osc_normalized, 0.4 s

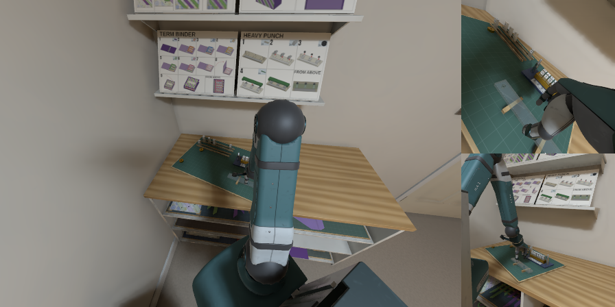R 435 -212 67, 6 7 -100, 77 -63 1, 31, tips 15 15 125, 15 79 125, 6 44 74. Base. Head -30 43. Camera 12 132 770, 63 -36 -69, -50 -87 0

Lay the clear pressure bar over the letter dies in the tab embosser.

[-0.003, 0.003, -0.023, 0.000, 0.000, 0.000, 0.35, 0.000, 0.000, 0.000, 0.000, 0.000, 0.000, 0.000, 0.000, 0.000, 0.000, 0.000, 0.000, 0.000, 0.000]
